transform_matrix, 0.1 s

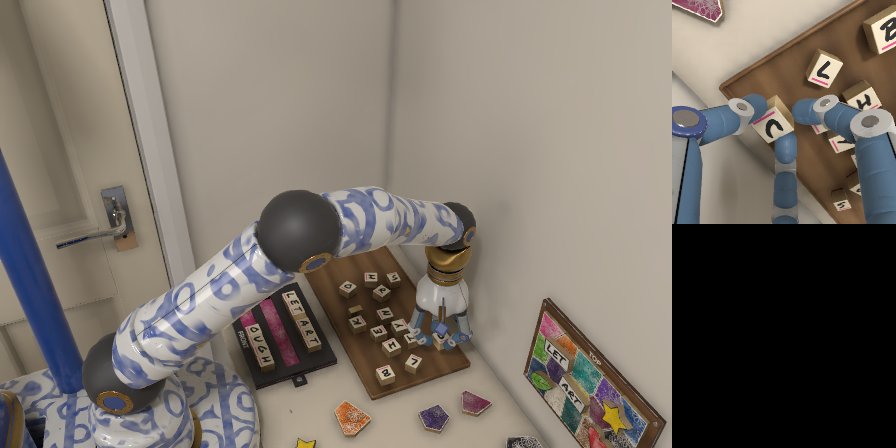R 564 82 72, 0 0 -100, -59 81 0, 23, tips 0 -23 146, 14 8 144, -17 11 146. Camera 203 -620 934, 19 76 -62, 97 -25 -1
matrix: -0.805 -0.593 -0.002 0.564 -0.593 0.805 0.001 0.082 0.001 0.002 -1.000 0.072; gripper: 0.023; thumb: 0.000 -0.023 0.146; index: 0.014 0.008 0.144; middle: -0.017 0.011 0.146

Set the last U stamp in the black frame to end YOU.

matrix: -0.959 -0.282 -0.002 0.508 -0.282 0.959 0.002 0.101 0.001 0.002 -1.000 0.076; gripper: 0.009; thumb: 0.000 -0.019 0.145; index: 0.014 0.007 0.144; middle: -0.015 0.005 0.144
